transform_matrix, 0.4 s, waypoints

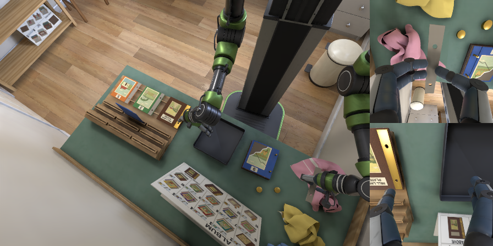R 393 -274 84, 0 -1 -100, 8 100 -1, 126, tips 0 -82 141, 12 81 142, -12 81 142. L 479 261 122, 0 0 -100, -9 -100 0, 12, tips 0 15 129, 12 -14 131, -12 -14 131. Base. Camera 677 -95 1011, -29 -23 -93, -36 92 -12
right matrix: -0.997 0.075 -0.002 0.393 0.075 0.997 -0.009 -0.274 0.001 -0.009 -1.000 0.084; gripper: 0.126; thumb: 0.000 -0.082 0.141; index: 0.012 0.081 0.142; middle: -0.012 0.081 0.142
left matrix: 0.996 -0.089 0.001 0.479 -0.089 -0.996 -0.001 0.261 0.001 0.001 -1.000 0.122; gripper: 0.012; thumb: 0.000 0.015 0.129; index: 0.012 -0.014 0.131; middle: -0.012 -0.014 0.131
base: 0.000 0.000 0.000

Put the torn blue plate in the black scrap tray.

right matrix: -1.000 0.021 -0.001 0.422 0.021 1.000 0.001 -0.105 0.001 0.001 -1.000 0.090; thumb: 0.000 -0.083 0.141
left matrix: 0.996 -0.088 0.001 0.479 -0.088 -0.996 0.000 0.261 0.001 0.000 -1.000 0.122; gripper: 0.000; thumb: 0.000 0.010 0.126; index: 0.012 -0.011 0.129; middle: -0.012 -0.011 0.129
